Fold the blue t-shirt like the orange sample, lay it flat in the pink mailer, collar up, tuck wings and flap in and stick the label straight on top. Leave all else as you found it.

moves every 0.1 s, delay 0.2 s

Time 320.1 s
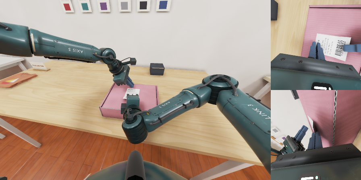C538 R494581337490535593494593465000e569547312 L498577358547585523484534407004e417506299 E500538

L505504500
L504504500
L503504499
L502505499
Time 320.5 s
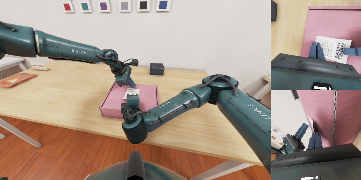C538 R494581337490535593494593465000e569547312 L500578358547585523484534407004e419507300 E500538

L501506500
L501506500
L500504500501500500500
L500503500
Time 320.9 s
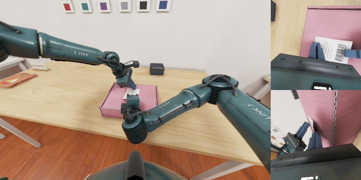C538 R494581337490535593494593465000e569547312 L501580358547585523484534407004e420507301 E500538

hold
L500501500
hold
hold
